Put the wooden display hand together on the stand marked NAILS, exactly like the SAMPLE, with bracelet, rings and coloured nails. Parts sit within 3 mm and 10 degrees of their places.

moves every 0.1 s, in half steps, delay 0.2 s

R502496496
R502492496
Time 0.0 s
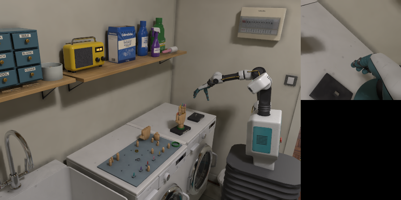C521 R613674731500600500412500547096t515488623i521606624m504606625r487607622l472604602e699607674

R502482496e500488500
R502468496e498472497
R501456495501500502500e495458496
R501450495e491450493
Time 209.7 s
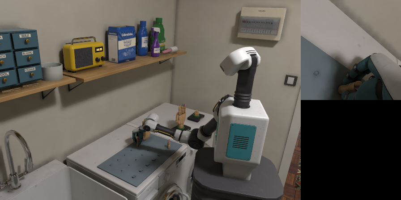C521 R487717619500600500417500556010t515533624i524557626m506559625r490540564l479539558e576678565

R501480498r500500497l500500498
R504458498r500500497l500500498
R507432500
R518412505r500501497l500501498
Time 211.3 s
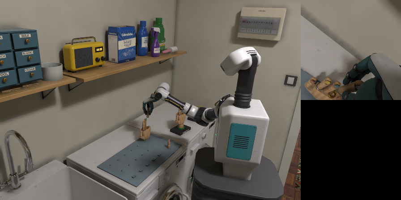C521 R503674646500600500416500554010t515534624i524557626m506559625r490542556l478542551e587654594

R502566497
R502538497
R502518497
hold
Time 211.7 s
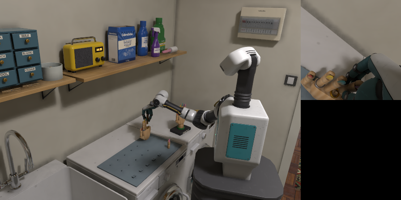C521 R502689649500600500416500554010t515534624i524557626m506559625r490542556l478542551e586659590

hold
hold
hold
R498500496500502493500
R496502495502506487500
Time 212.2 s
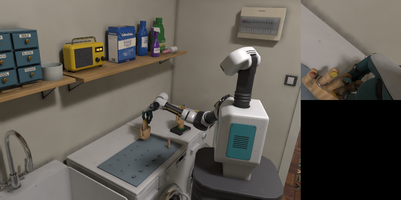C521 R502692649500600500416500554010t515534624i524557626m506559625r490542556l478542551e586660589

R496502495t500512497r500501500
R501504496502502497500
R504506498
R504508498
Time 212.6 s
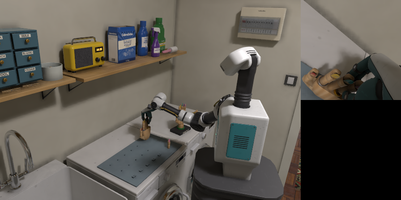C521 R501693649506600501418505557010t514534624i524557626m506559625r490543556l478542551e581661587

R501508498
R499512497t502513496
hold
R502510497
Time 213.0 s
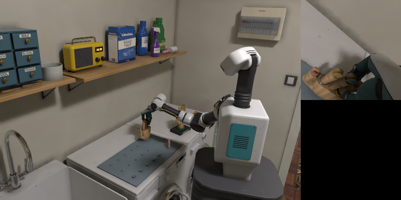C521 R502695649506600501418504557010t514533625i524556626m506559625r490543556l478542551e581661587

hold
hold
hold
R502502497
